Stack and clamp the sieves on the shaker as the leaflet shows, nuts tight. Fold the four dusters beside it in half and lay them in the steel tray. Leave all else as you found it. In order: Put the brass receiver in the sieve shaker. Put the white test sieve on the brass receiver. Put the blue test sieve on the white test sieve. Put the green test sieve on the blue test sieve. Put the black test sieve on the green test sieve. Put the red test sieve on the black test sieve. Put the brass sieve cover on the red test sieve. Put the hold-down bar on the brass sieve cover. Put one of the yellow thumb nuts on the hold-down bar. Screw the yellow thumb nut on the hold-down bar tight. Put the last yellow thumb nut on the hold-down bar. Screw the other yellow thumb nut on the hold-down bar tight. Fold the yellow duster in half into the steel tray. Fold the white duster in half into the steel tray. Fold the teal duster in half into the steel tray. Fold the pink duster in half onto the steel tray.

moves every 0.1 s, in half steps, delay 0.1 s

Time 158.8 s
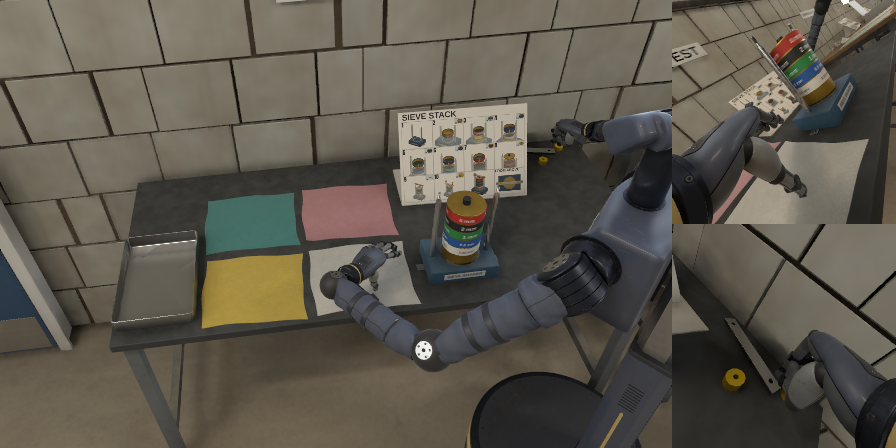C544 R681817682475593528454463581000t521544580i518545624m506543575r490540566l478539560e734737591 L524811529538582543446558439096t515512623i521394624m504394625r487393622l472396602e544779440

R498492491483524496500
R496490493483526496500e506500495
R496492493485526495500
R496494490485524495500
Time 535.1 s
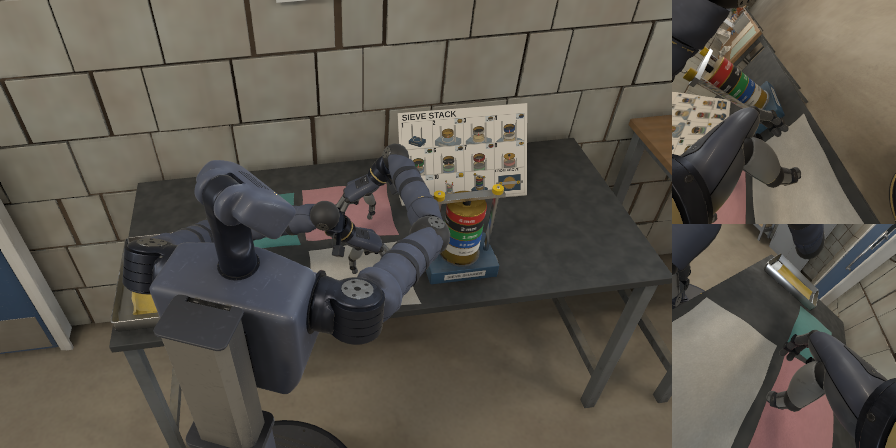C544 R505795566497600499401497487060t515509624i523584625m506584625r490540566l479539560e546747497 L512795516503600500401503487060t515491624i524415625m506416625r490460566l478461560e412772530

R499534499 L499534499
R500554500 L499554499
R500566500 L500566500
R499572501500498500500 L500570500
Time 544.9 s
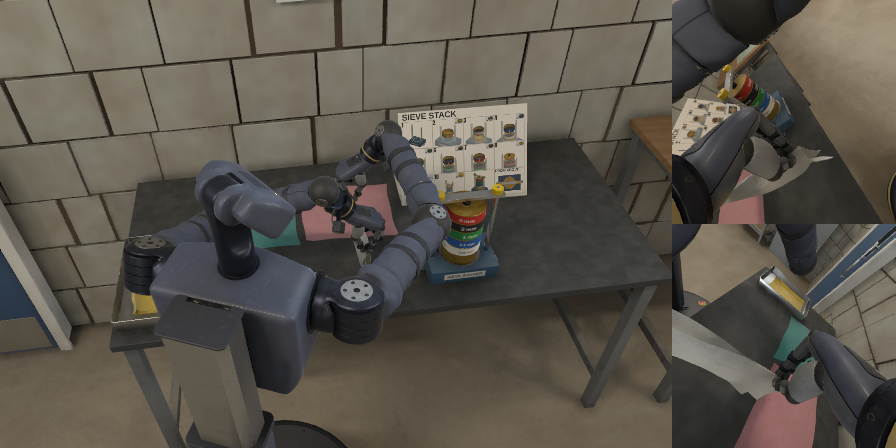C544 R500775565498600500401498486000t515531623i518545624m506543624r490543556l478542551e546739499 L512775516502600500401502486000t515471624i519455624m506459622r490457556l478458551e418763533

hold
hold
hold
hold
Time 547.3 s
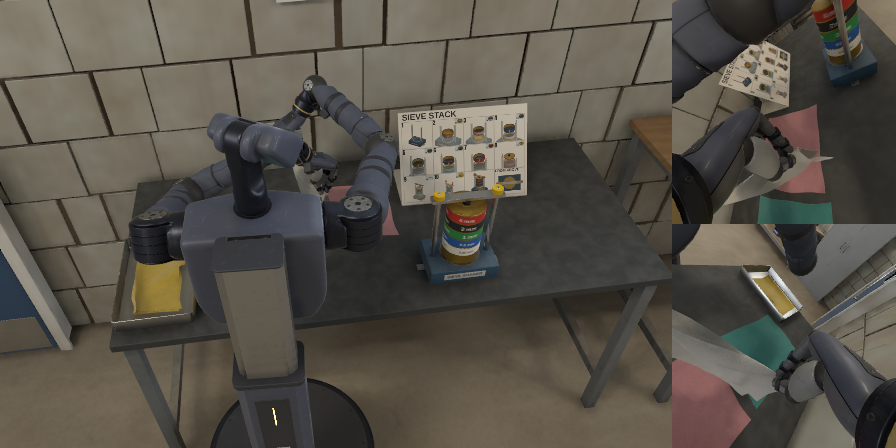C544 R447775617498600499415498448000t516531623i518545624m506543624r490543556l478542551e514739576 L479775577502600501415502448000t515471624i519455624m506459622r490457556l478458551e383763554

R499498499500498500500 B500500572
B500500575
R497500500 B500500577
B500500577
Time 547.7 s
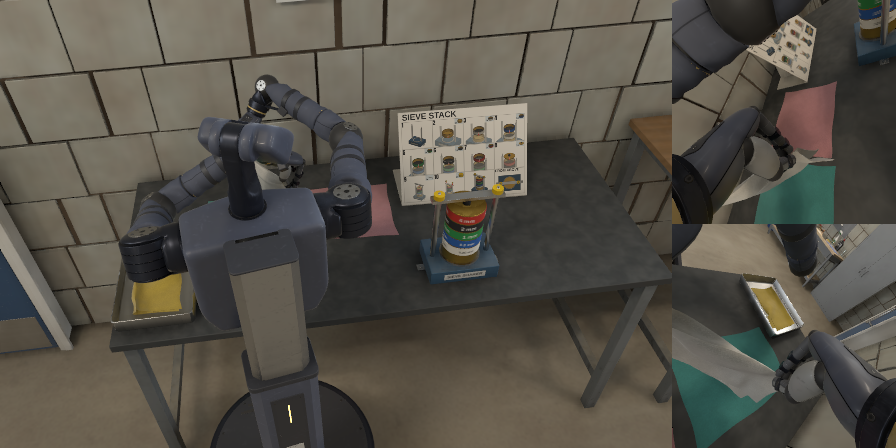C544 R414775613498600498429498430000t516531623i518545624m506543624r490543556l478542551e487739588 L454775581502600501428502430000t515471624i519455624m506459622r490457556l478458551e366763536

B500500575
B500500571
B500500565
B500500558
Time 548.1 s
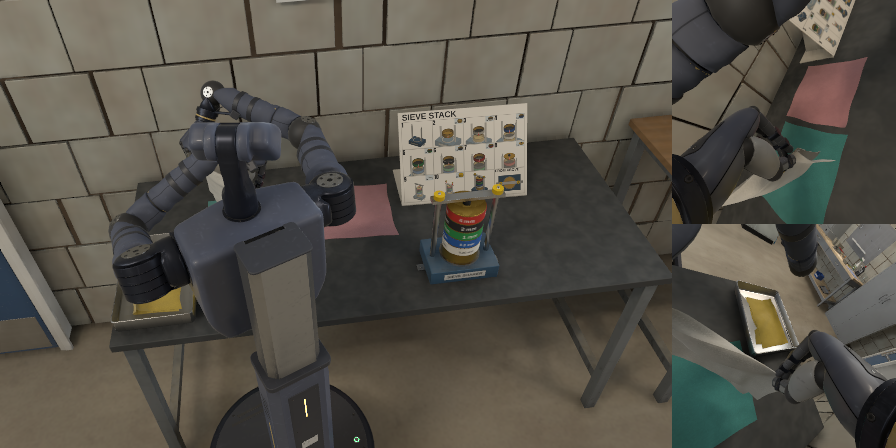C544 R386775603499600498444498417000t516531623i518545624m506543624r490543556l478542551e466739593 L431775579502600502444502417000t515471624i519455624m506459622r490457556l478458551e355763521

B500500550
R503500500 B500500541
R504500502 B500500531
L503500500 B500500519
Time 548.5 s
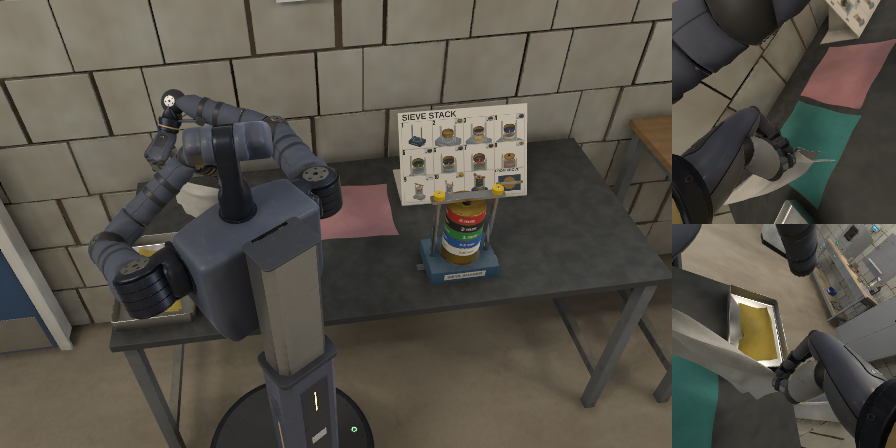C544 R364775590499600498459498409000t516531623i518545624m506543624r490543556l478542551e444739594 L413775575501600502459502409000t515471624i519455624m506459622r490457556l478458551e348763503

B500500508
R503498503500502500500 L504500502
hold
hold
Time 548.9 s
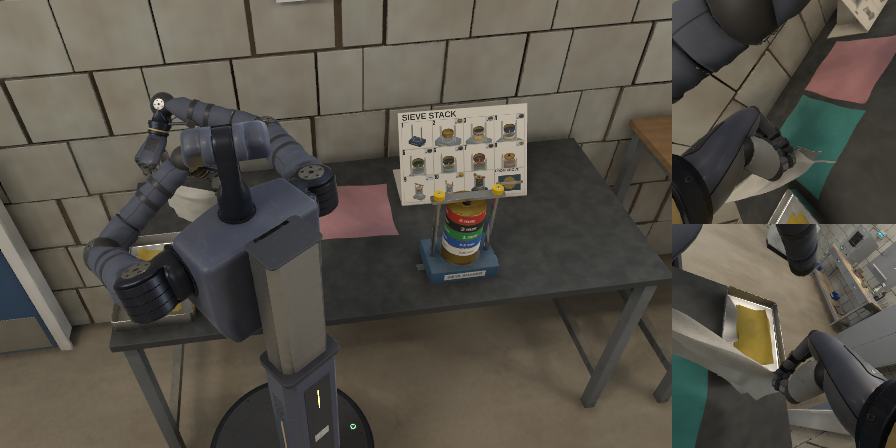C544 R362775588499600498461498408000t516531623i518545624m506543624r490543556l478542551e443739594 L411775574501600502461502408000t515471624i519455624m506459622r490457556l478458551e347763502

R500500497
hold
hold
hold
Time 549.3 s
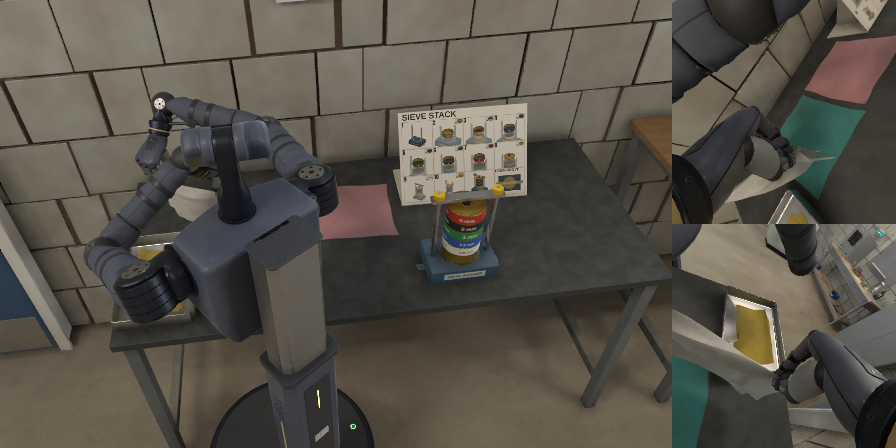C544 R362775588499600498461498408000t516531623i518545624m506543624r490543556l478542551e443739594 L411775574501600502461502408000t515471624i519455624m506459622r490457556l478458551e347763502

hold
hold
hold
hold
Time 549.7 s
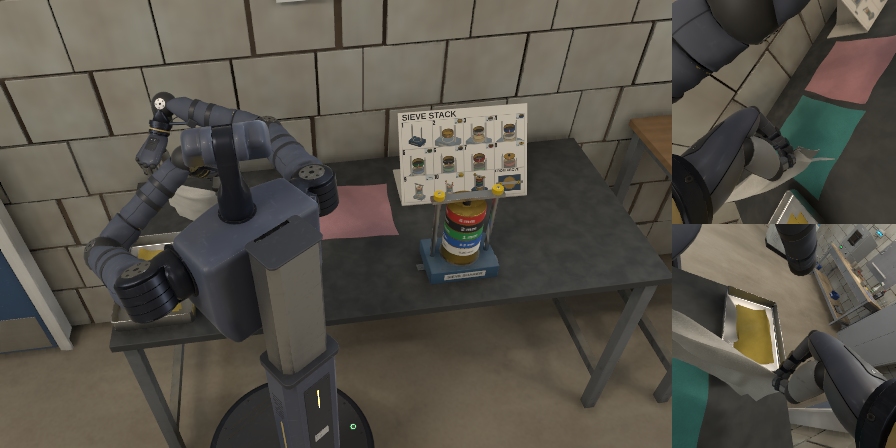C544 R362775588499600498461498408000t516531623i518545624m506543624r490543556l478542551e443739594 L411775574501600502461502408000t515471624i519455624m506459622r490457556l478458551e347763502

hold
hold
hold
hold
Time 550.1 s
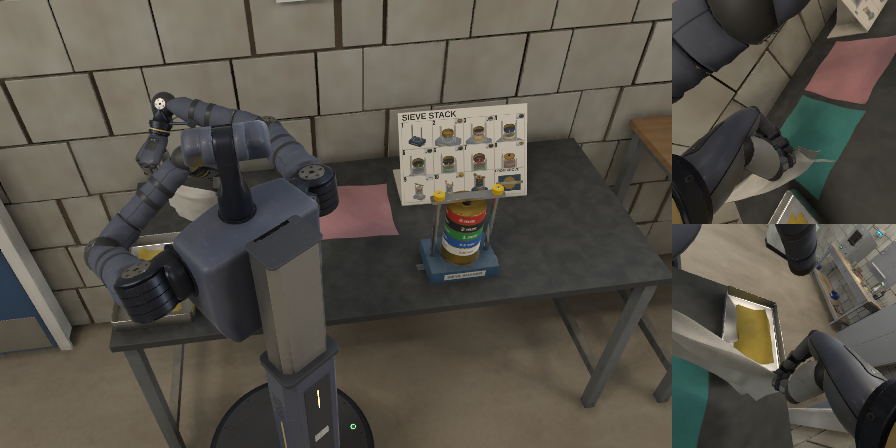C544 R362775588499600498461498408000t516531623i518545624m506543624r490543556l478542551e443739594 L411775574501600502461502408000t515471624i519455624m506459622r490457556l478458551e347763502

hold
hold
hold
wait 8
R499500499500502500500 L497500497500502500500
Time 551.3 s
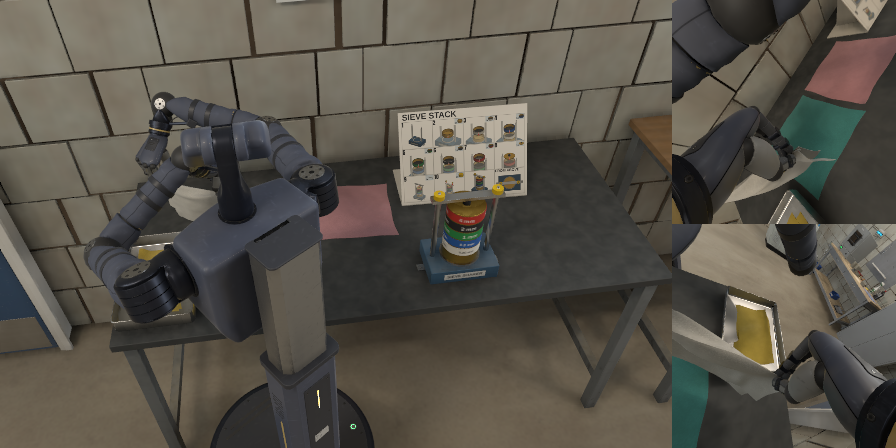C544 R362775588499600498461498408000t516531623i518545624m506543624r490543556l478542551e443739594 L411775574501600502461502408000t515471624i519455624m506459622r490457556l478458551e347763502

R496500498500504500500 L495500491500504500500
R493500495500506500500 L488500484500506500500
R488500492500508500500 L483500478500508500500
R484500491500512500500 L478500469500512500500
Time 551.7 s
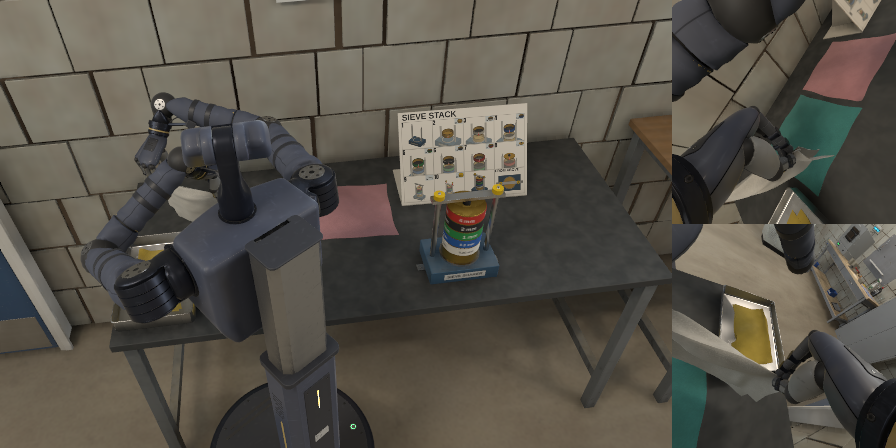C544 R360775587499600498457498410000t516531623i518545624m506543624r490543556l478542551e443739594 L408775571501600502457502410000t515471624i519455624m506459622r490457556l478458551e345764499

R481500488500516500500 L472500463500516500500
R479500486500518500500 L465500458500518500500
R477500483500520500500 L460500453500520500500
R474500483500522500500 L456500445500522500500
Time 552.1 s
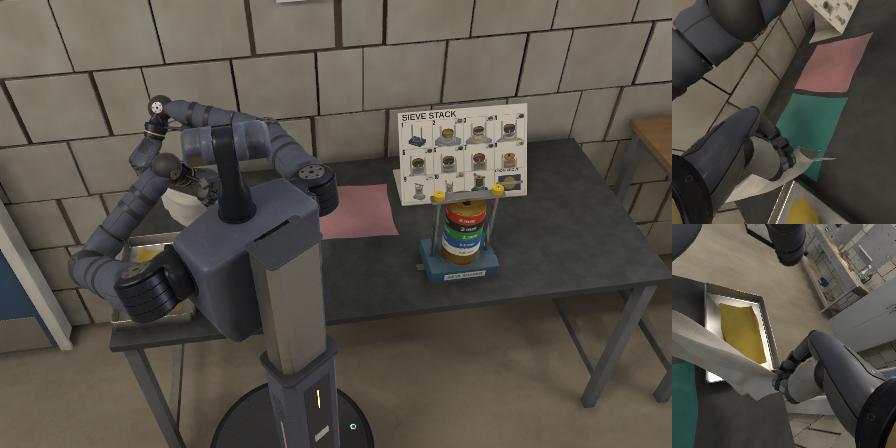C544 R356775584499600498445498417000t516531623i518545624m506543624r490543556l478542551e442740594 L401775562501600502445503416000t515471624i519455624m506459622r490457556l478458551e338765490

R473500482501524501500 L451500442500526500500
R473500479501526501500 L447500440497528500500
R473500476500528500500 L444500438497528500500
R472500474499530501500 L440500436500528500500
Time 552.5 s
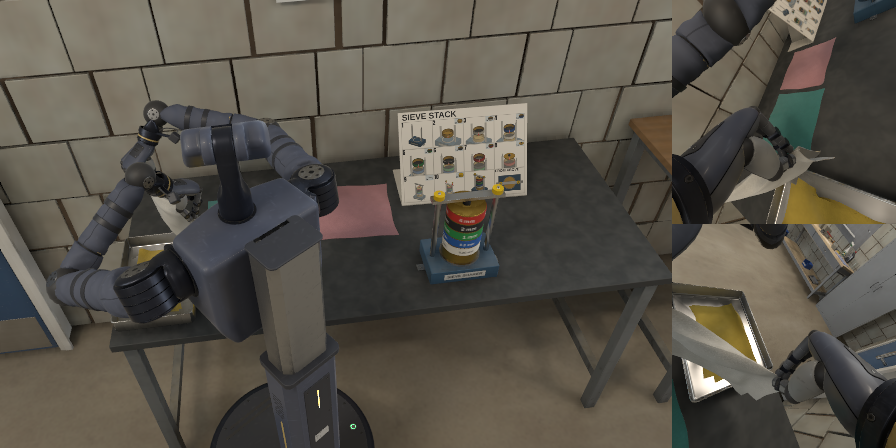C544 R350775580499600499429498429000t516531623i518545624m506543624r490543556l478542551e442740593 L389775548502600502429502429000t515471624i519455624m506459622r490457556l478458551e329766476

R473500473499530501500e501494501 L437502436500530500500
R475500472500530500500e499488501 L434502436497530500500
R475500472501530501500 L434500438497530500500
R476500470501528501500 L435500440497528500500
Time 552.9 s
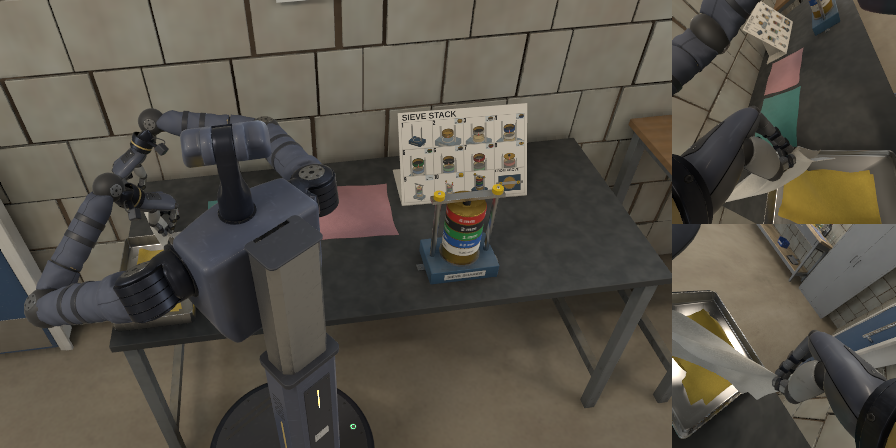C544 R344775574498600499415498447000t516531623i518545624m506543624r490543556l478542551e441738593 L375775534502600502415503447000t515471624i519455624m506459622r490457556l478458551e323765460

R479500471500528500500 L435500443499528501500
R479500471500526500500 L438502446500528500500
R480500472500524500500 L440502449499526499500
R483500472500524500500 L444500456497524500500
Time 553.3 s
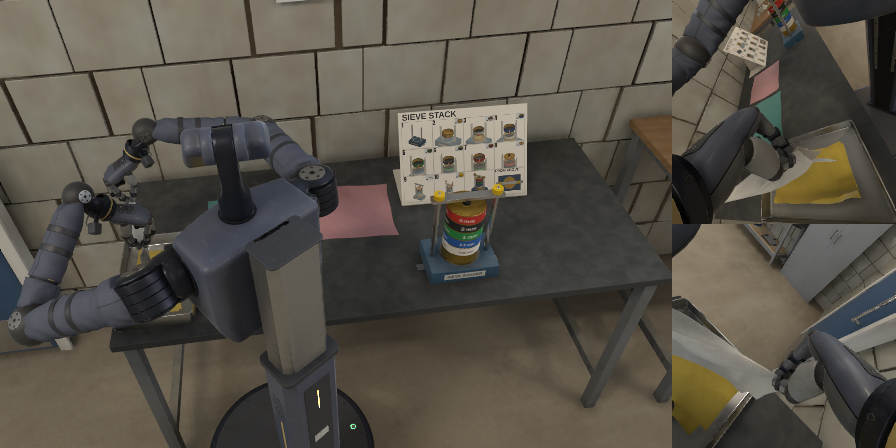C544 R339775567498600499406498465000t516531623i518545624m506543624r490543556l478542551e439737592 L361776522503600502406503466000t516471624i519455624m506459622r490457556l478458551e321763448

R484500474501522501500 L450500462499522501500
R487500477500518503500 L456500467499518501500
R490500480499516501500 L462502470499516501500
R491500484500514500500 L467502476499514501500
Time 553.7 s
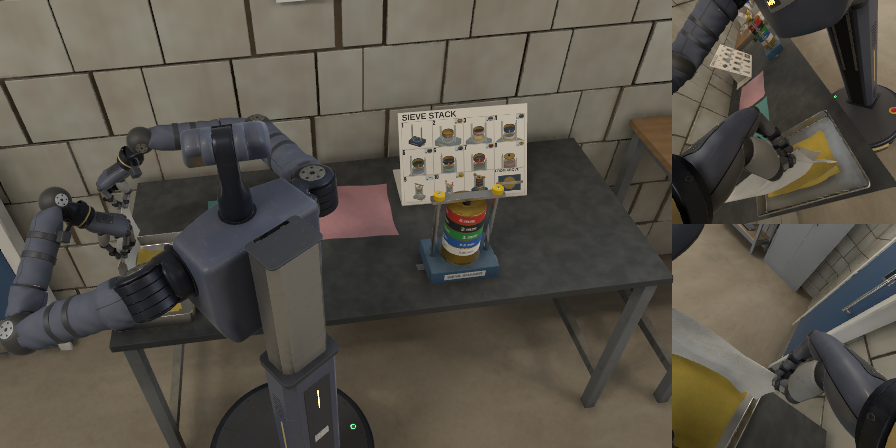C544 R336776562497600499402497480000t516531623i518545624m506543624r490543556l478542551e437735591 L351776514502600501402503480000t516471623i519455624m506459622r490457556l478458551e320761442

R494500487500510500500 L474500483500510500500
R495500491500506500500 L484498488500508500500e496488490
R497500494500504500500 L490500492e495486491
Le496490496
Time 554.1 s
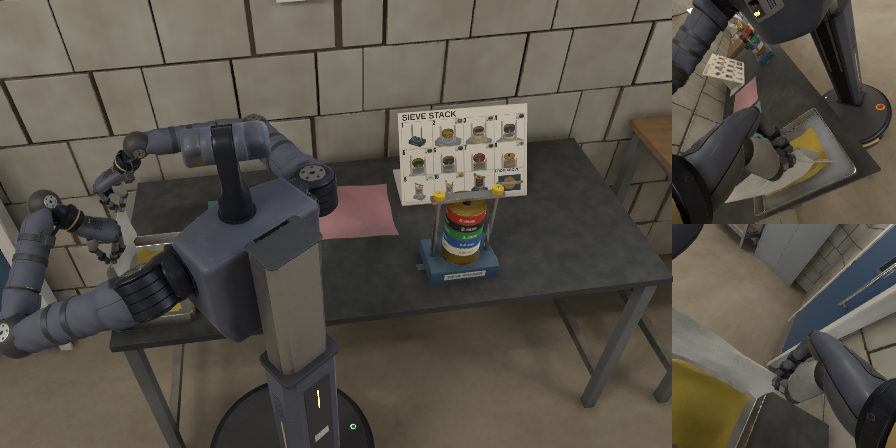C544 R334776560497600499401497486000t516531623i518545624m506543624r490543556l478542551e435735590 L347776511502600501401502486000t516471623i519455624m506459622r490457556l478458551e319759439

hold
L500498500
hold
hold
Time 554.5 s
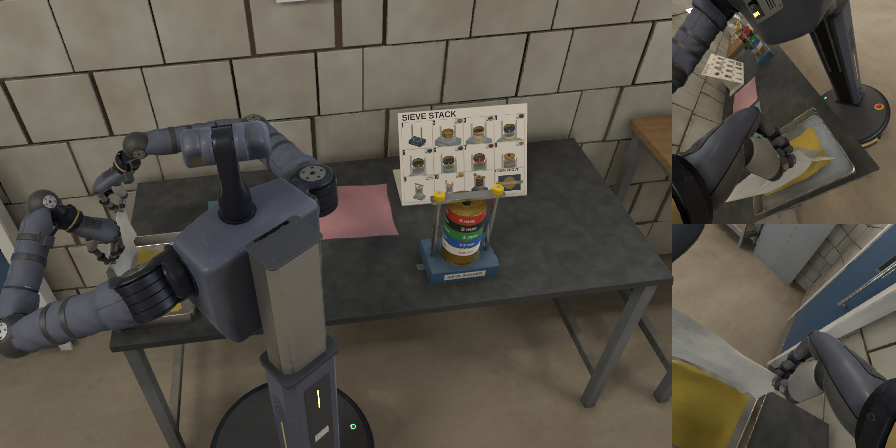C544 R334776560497600500401497486000t516531623i518545624m506543624r490543556l478542551e435735590 L347776511502600501401502486000t516471623i519455624m506459622r490457556l478458551e319759439

hold
hold
hold
hold
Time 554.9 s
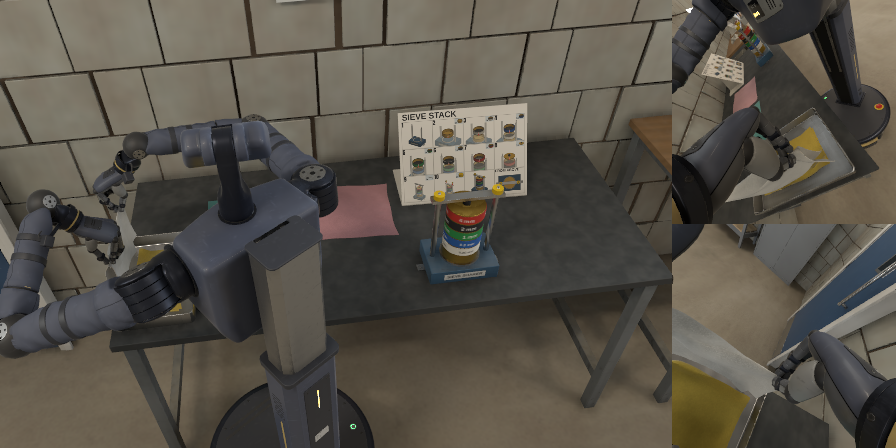C544 R334776560497600500401497486000t516531623i518545624m506543624r490543556l478542551e435735590 L347776511502600500401502486000t516471623i519455624m506459622r490457556l478458551e319759439

hold
hold
hold
hold
hold
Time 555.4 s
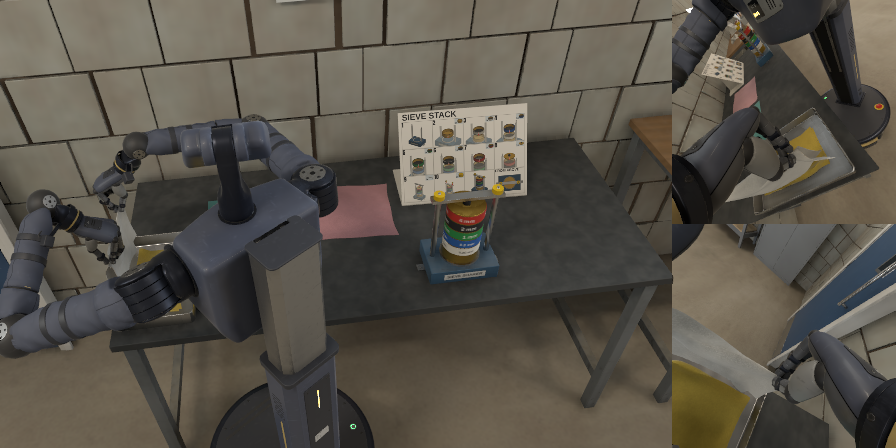C544 R334776560497600500401497486000t516531623i518545624m506543624r490543556l478542551e435735590 L347776511502600501401502486000t516471623i519455624m506459622r490457556l478458551e319759439

hold
hold
hold
R500508500e500498500 L500510500
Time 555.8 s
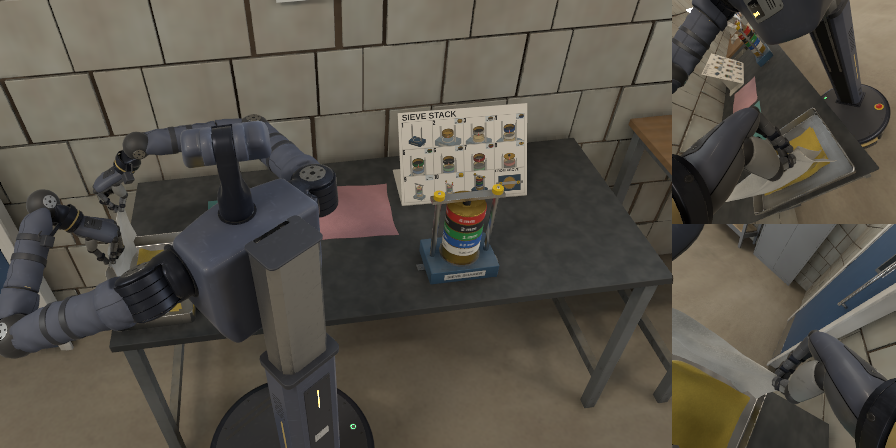C544 R334776560497600500401497486000t516531623i518545624m506543624r490543556l478542551e435735590 L347776511502600501401502486000t516471623i519455624m506459622r490457556l478458551e319759439

R500518500e500502500 L499520499
R497530500 L499530499
R497536500 L497536500
R500538500 L500538500
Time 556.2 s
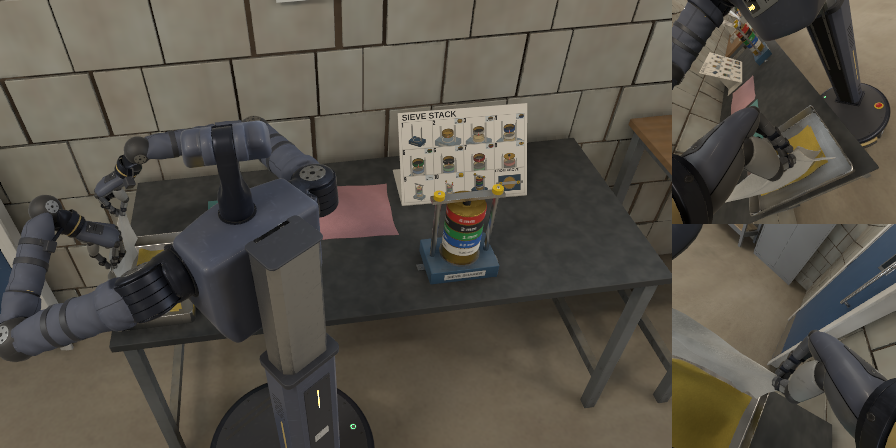C544 R334782560497600500401497486000t516531623i518545624m506543624r490543556l478542551e435737590 L347782511502600500401502486000t516471623i519455624m506459622r490457556l478458551e320761438

R506540500 L506538500
R513536502 L513534502
R521532503 L521532503
R527528503 L527530503
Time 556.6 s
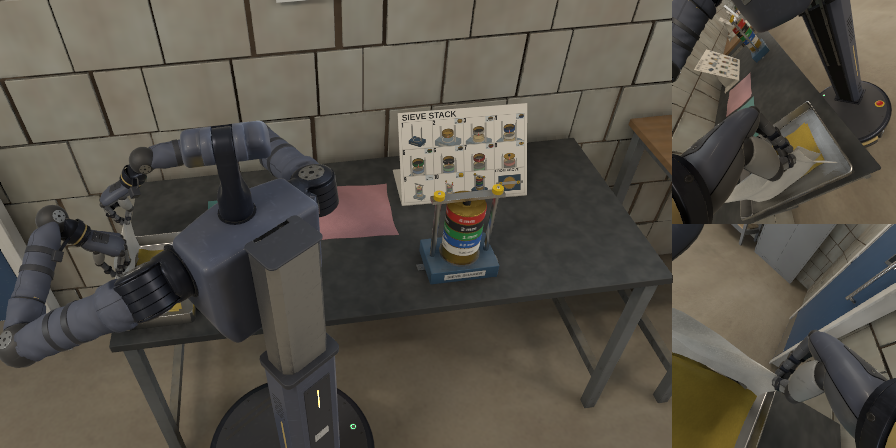C544 R337790560497600500401497486000t516531623i518545624m506543624r490543556l478542551e437742591 L349790511502600500401502486000t516471623i519455624m506459622r490457556l478458551e321764436

R530526503 L528528504
R530526503 L530524503
R531526504 L531524504
R531524504e526506511 L531524504
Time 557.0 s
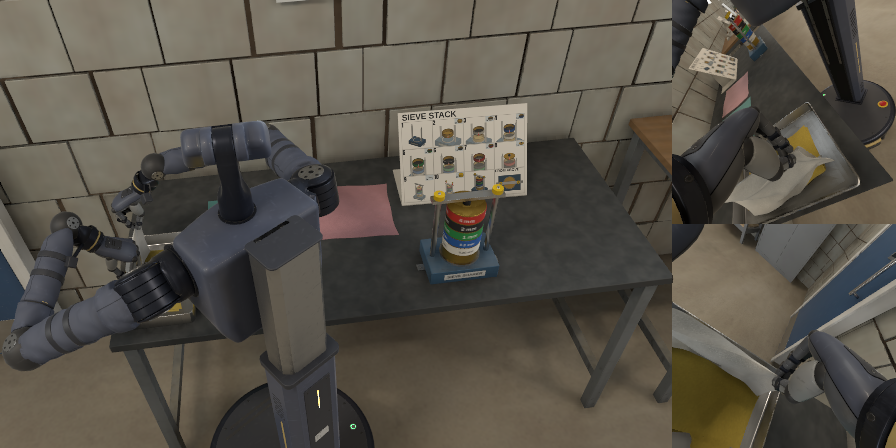C544 R343796561497600500401497486000t516531623i518545624m506543624r490543556l478542551e443745593 L355796512502600500401502486000t516471623i519455624m506459622r490457556l478458551e323768437

R531522504e526502511 L531522504
R530522503 L530524503
R530526503 L531524504
R531526504 L531524504
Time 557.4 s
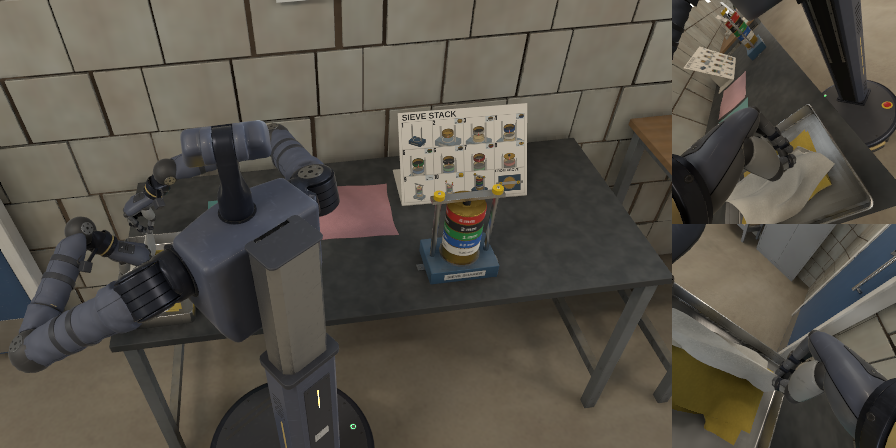C544 R350801562497600500401497486000t516531623i518545624m506543624r490543556l478542551e449746595 L362801513502600500401502486000t516471623i519455624m506459622r490457556l478458551e325771438

R530526503 L530526503
R528526504 L530526503
R530526503 L530526503
R530526503 L528526504
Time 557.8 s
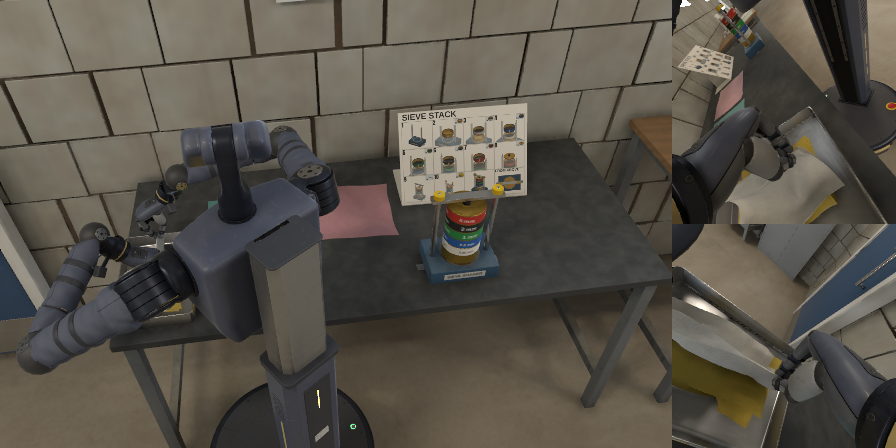C544 R355806563497600500401497486000t516531623i518545624m506543624r490543556l478542551e454749596 L368806514502600500401502486000t516471623i519455624m506459622r490457556l478458551e327774438

R528528504 L527526503
R527528503 L527528503
R525528504 L527528503
R525530504 L525528504
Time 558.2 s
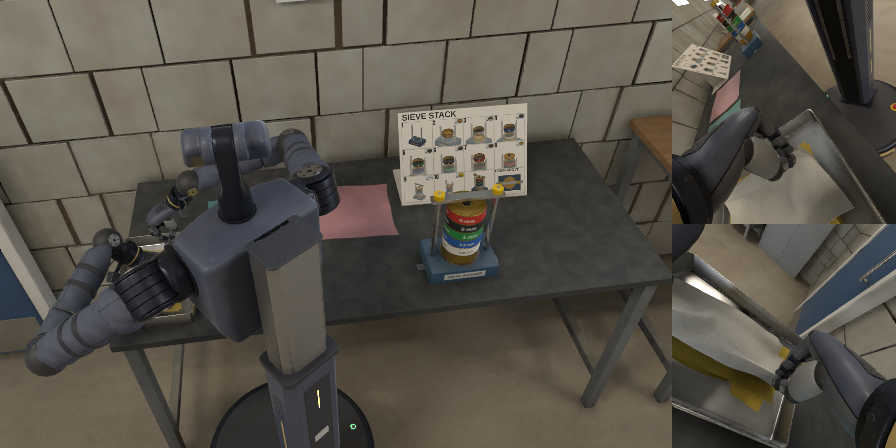C544 R362813564497600500401497486000t516531623i518545624m506543624r490543556l478542551e461753597 L375813514502600500401502486000t516471623i519455624m506459622r490457556l478458551e330778440

R525530504 L525530504
R522526504 L521528503
R518524502 L518524502
R514518501 L514518501
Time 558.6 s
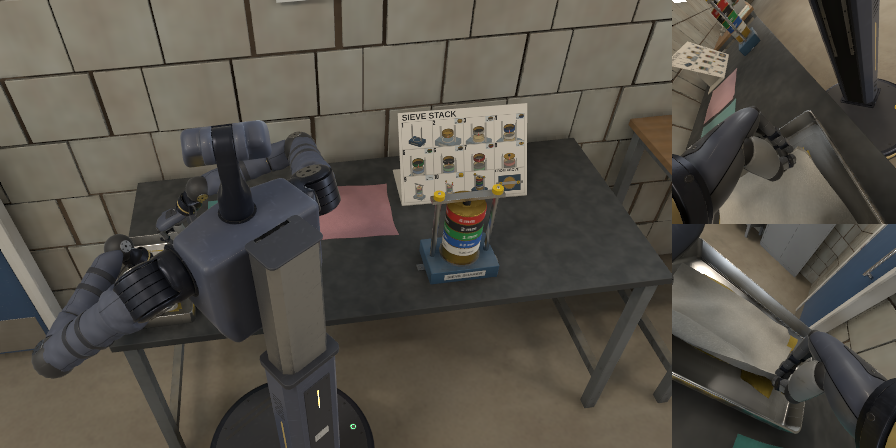C544 R367819565497600500401497486000t516531623i518545624m506543624r490543556l478542551e466756597 L380819515502600500401502486000t516471623i519455624m506459622r490457556l478458551e332782441

R510512499 L508512500
R504506502
R501502501 L503500500
R500500500
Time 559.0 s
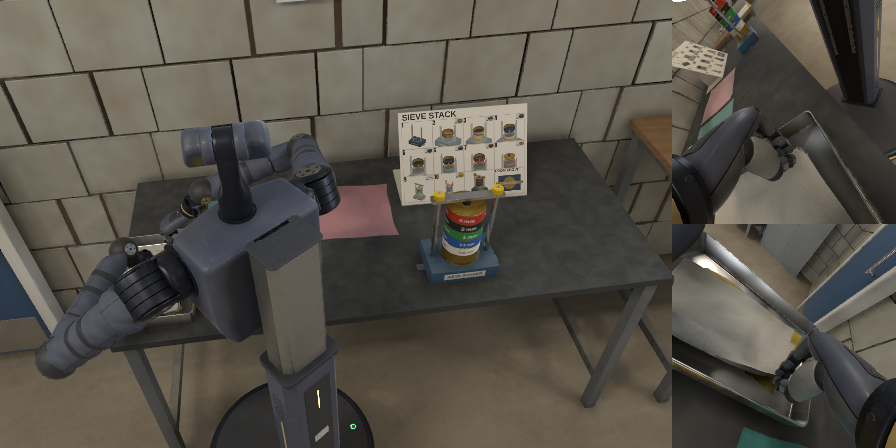C544 R368821565497600500401497486000t516531623i518545624m506543624r490543556l478542551e467756597 L381821515502600500401502486000t516471623i519455624m506459622r490457556l478458551e333782441

hold
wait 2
R503500500 L496500498t501480494
Rt500514496i503496498m500500498r500499502l500499501 L493500498t501484496i502504498m500498500r500501502l500501501
R504500502t499504499i504506501m501513502r500498506l501498505 L493500498t500494499i504493501m501486503r500501504l501502506
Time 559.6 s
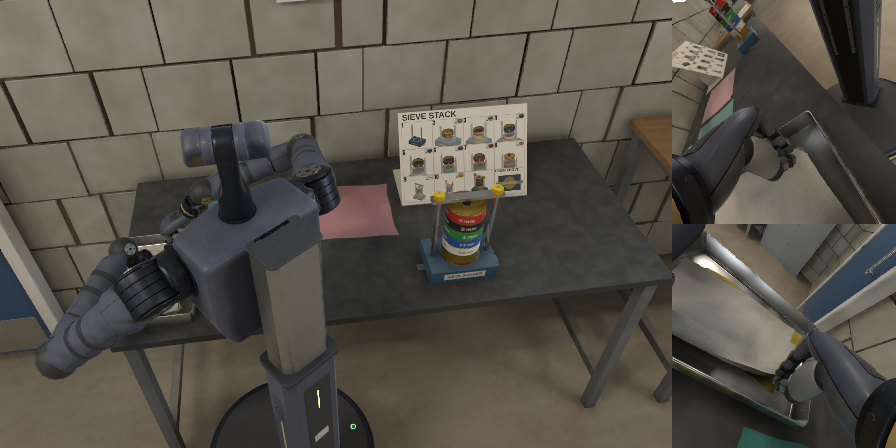C544 R369821565497600500401497486000t516531623i518545624m506543623r490543556l478542551e467757597 L380821515502600500401502486000t516471624i519455624m506458622r490457556l478459551e333782440

R506500500t499498501i504517502m501517502r500499506l501499506 L494500500t499500501i503483502m501479504r501503507l501502505
Rt498495501i503517501m500519501r500498508l501498507 L494500500t499502501i503479502m500481502r500502508
R503500500i502516501m500513501r500499505 Lt499504501i502482500m500486501l500500502
Ri501507500m500507500 L497500500i502491499r500499503l500500502
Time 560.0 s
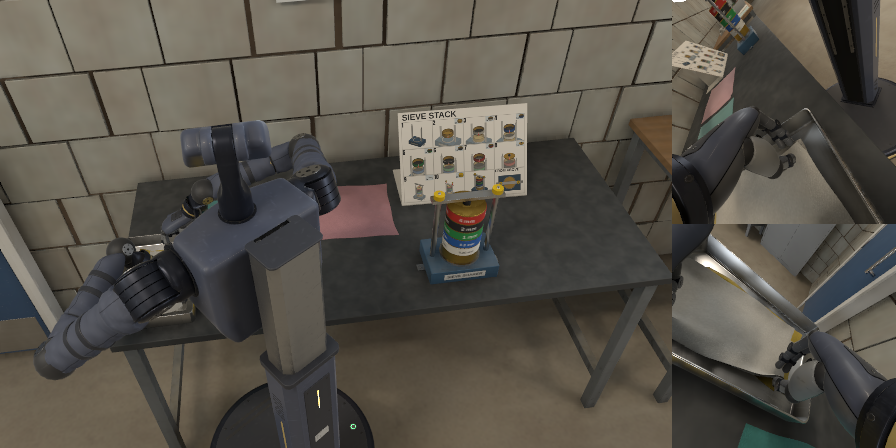C544 R370821565497600500401497486019t515529624i523563625m506563625r490540565l479539558e468756598 L379821515502600500401502486018t515471625i523437626m506439624r490460565l479461556e332782440

Rl500500501 Li501498500m500493501r500500502
Rr500500501 Lm500494501r500500501l500500502
Lm500494501
R500498500
Lm500494502l501500501
Lm500493502
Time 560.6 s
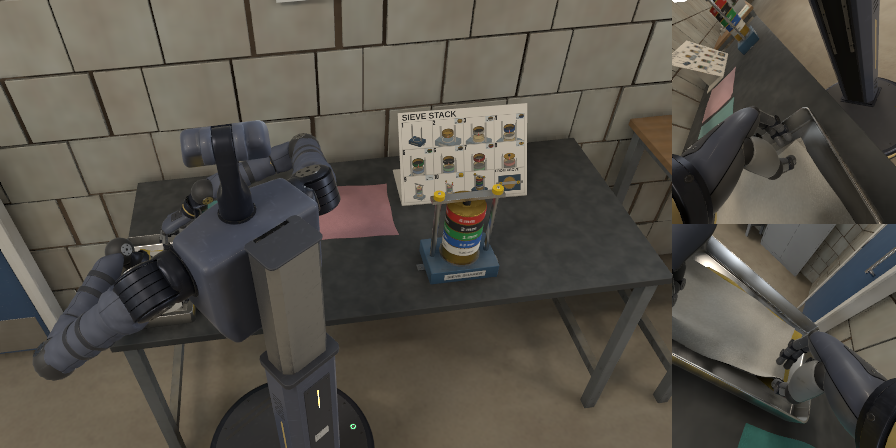C544 R369821565497600500401497486023t515528624i523565625m506566625r490540566l479539559e468756598 L378821515502600501401503486022t515472624i524435626m506435625r490460566l479461559e332782440

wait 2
R501492501e497490503 L504492502
R501484501e497482505 L504484502
R501474499e500484506 L503474500
R501466499 L501466499m500497501
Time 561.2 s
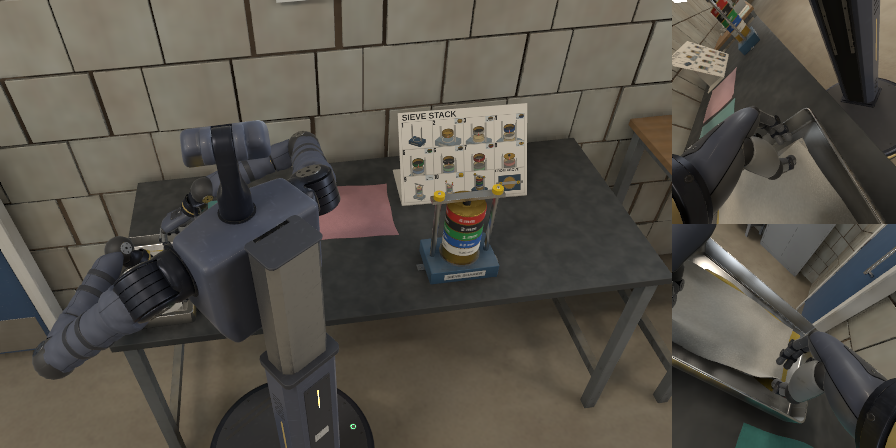C544 R370819565497600500401497486023t515528624i523565625m506566625r490540566l479539559e468754598 L379819515502600501401503486024t515472624i524435626m506431626r490460566l479461559e331781441

R500458500 L501458499m500502500
R500452500 L500452500m500504499
R500446500 L500448500m500505499
R500446500 L500446500
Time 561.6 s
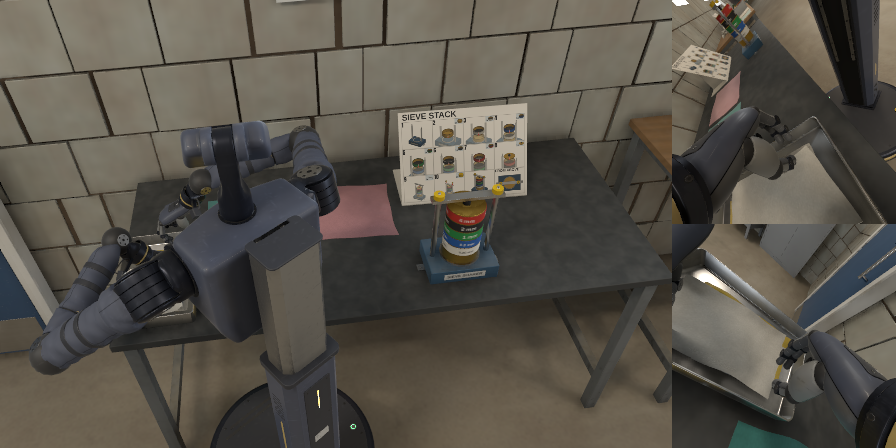C544 R370809565497600500401497486023t515528624i523565625m506566625r490540566l479539559e468749600 L379809515502600501401502486023t515472624i524435626m506433626r490460566l479461559e329778443

R500450500 L500448500
R500454500 L500454500
R500464500 L500466500
R500474500 L500476500
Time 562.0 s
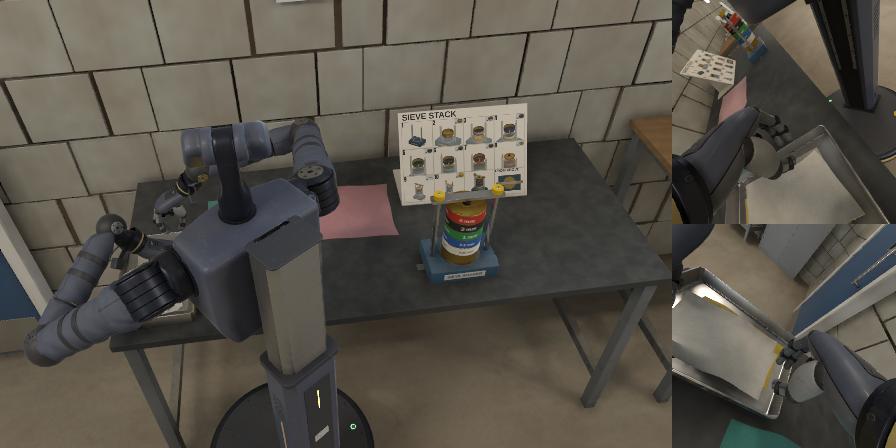C544 R370798565497600500401497486023t515528624i523565625m506566625r490540566l479539559e468744601 L379798515502600501401502486022t515472624i524435626m506435625r490460566l479461559e327775446

L500488500
hold
R500500500
hold
hold
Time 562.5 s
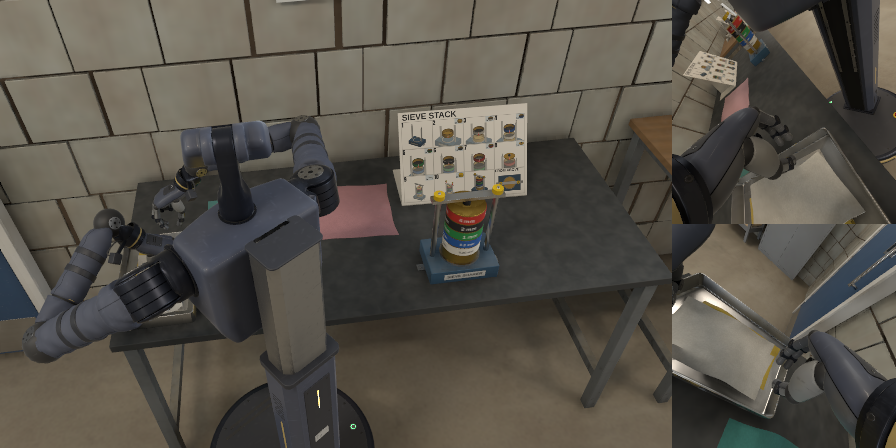C544 R370796565497600499401497486023t515528624i523565625m506566625r490540566l479539559e468744601 L379796515502600501401502486022t515472624i524435626m506435625r490460566l479461559e327774446

R488504495502500496500t500491500i500509500m500509500 L500498497t500508500i500492500m500491500
R474508489500500492500t500483500i500517500m500517500 L502498496t500516500i500483500m500483500
R461514484501500489500t500483500i500518500m500517500 L500498494t500518500i500482500m500482500
R451518482502500487500i500511500e429494483 L500496492
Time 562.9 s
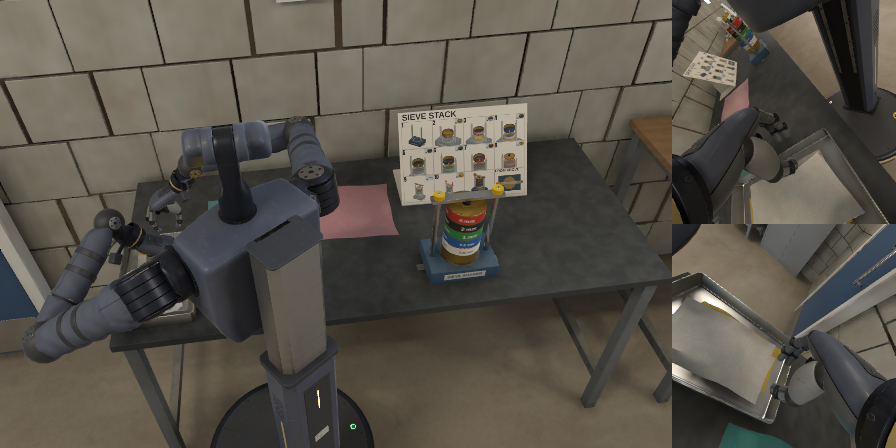C544 R365798563503600500401503486051t515514624i523580625m506580625r490540566l479539559e460744599 L379795514502600500401502486049t515485625i524420626m506420626r490460566l479461559e326774446

R449520482504500486500 L501496489
R451522482502502485500 L502496490
R456528483504502486500 L500496492
R463536485503500489500 L500496492
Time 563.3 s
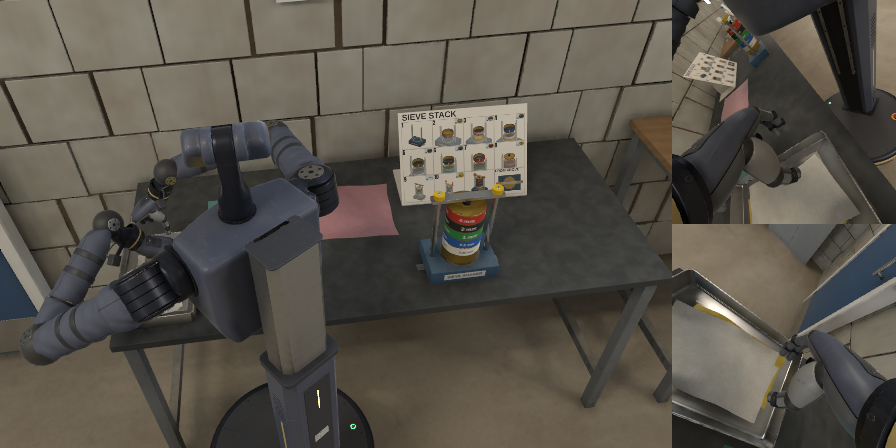C544 R354803559514599502402515487059t515510624i523584625m506584625r490540566l479539559e444744594 L379794512502600501401502486060t515491624i524416626m506416625r490460566l479461559e326774444

R474546489 L502496490
R486550494 L503496492
R496546498500500500500 L502496493
R500542500 L500496494
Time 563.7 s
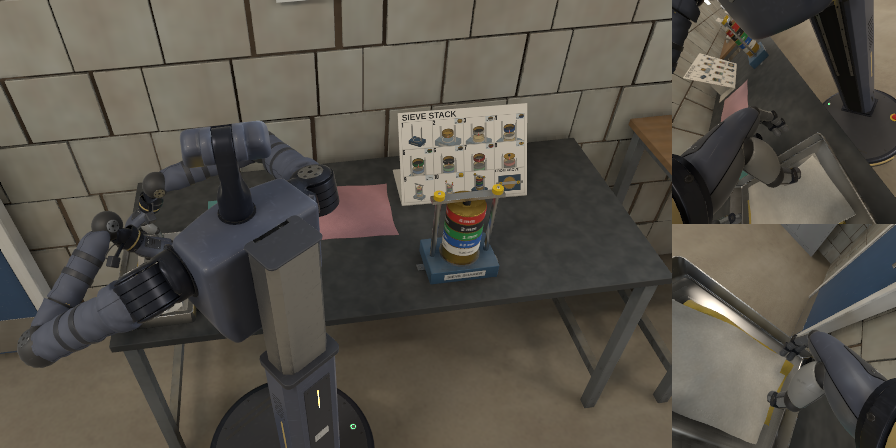C544 R351813557518598503403518486059t515510624i523584625m506584625r490540566l479539559e439749590 L380794510502600501401502486060t515491624i524416626m506416625r490460566l479461559e326773442

R500532500 L500498494
R500522500 L502498496
R500510500
R500504500
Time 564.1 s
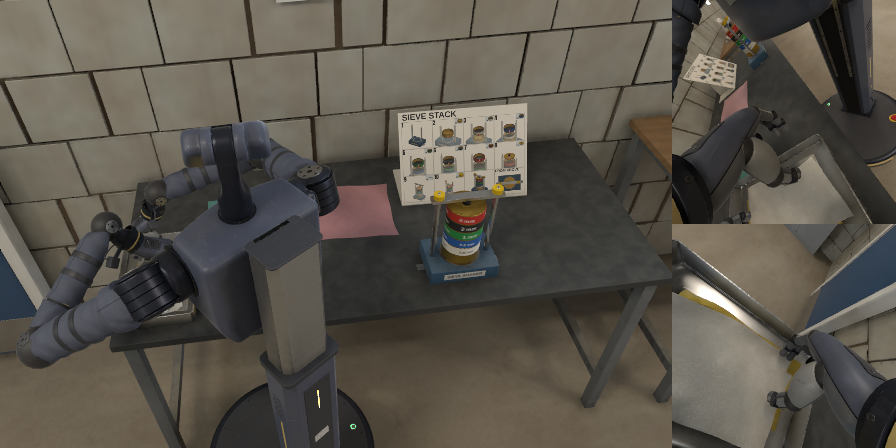C544 R350818557517598503403518486059t515510624i523584625m506584625r490540566l479539559e439752589 L380793510502600501401502486060t515491624i524416626m506416625r490460566l479461559e326773442

hold
hold
R500504500e499492501
R500508500e500498500 L500500500
R500508500e501504499
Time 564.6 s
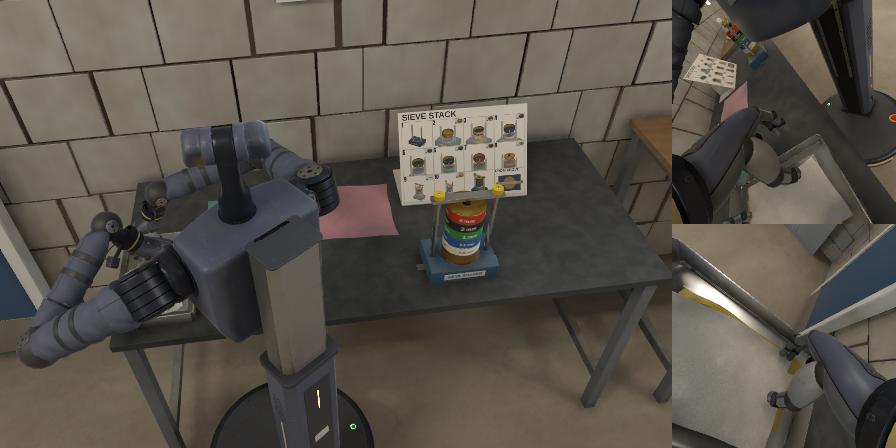C544 R350819557517598503403518486059t515510624i523584625m506584625r490540566l479539559e439751589 L380793510502600501401502486060t515491624i524416626m506416625r490460566l479461559e326773442

R501510501
R500510500
R501510499
hold
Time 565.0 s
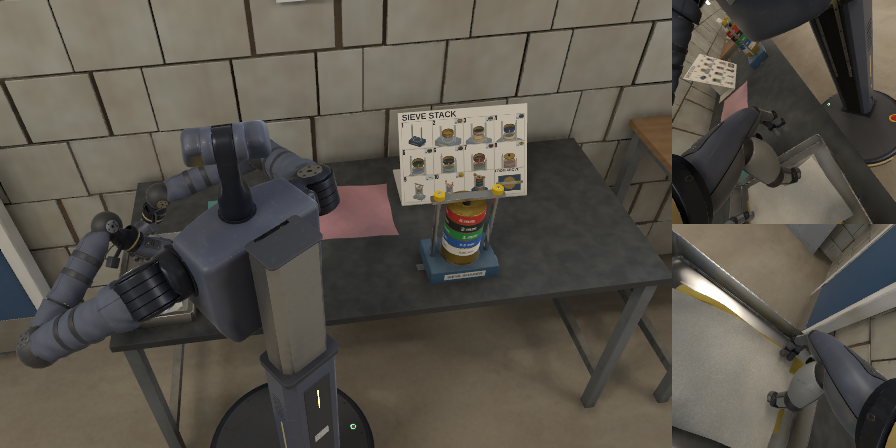C544 R350821557517598503403518486059t515510624i523584625m506584625r490540566l479539559e439753588 L380793510502600500401502486060t515491624i524416626m506416625r490460566l479461559e326773442

hold
R500500500
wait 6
R501500501
R505500503
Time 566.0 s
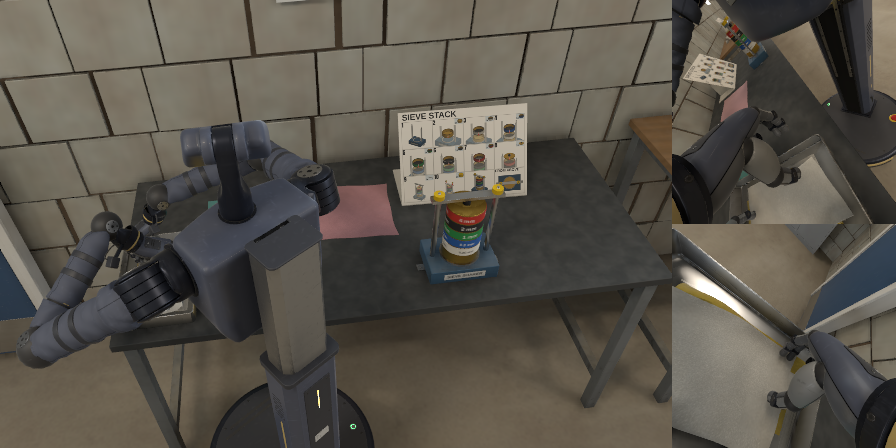C544 R351822557517598503403518486059t515510624i523584625m506584625r490540566l479539559e439753588 L380793510502600500401502486060t515491624i524416626m506416625r490460566l479461559e326773442

R507500505
R505500506
R505500506
R507500505
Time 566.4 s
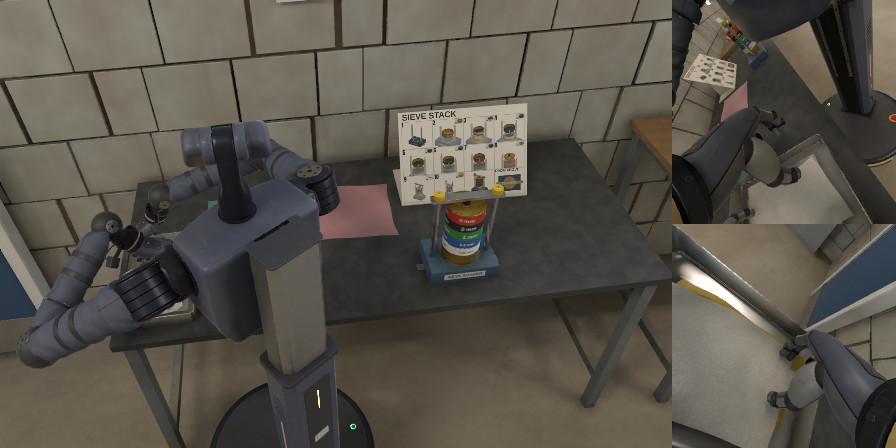C544 R352822559517598503403518486059t515510624i523584625m506584625r490540566l479539559e440753589 L380793510502600500401502486060t515491624i524416626m506416625r490460566l479461559e326773442

hold
hold
hold
R500492500t500506500i500495500m500495500
R501486501
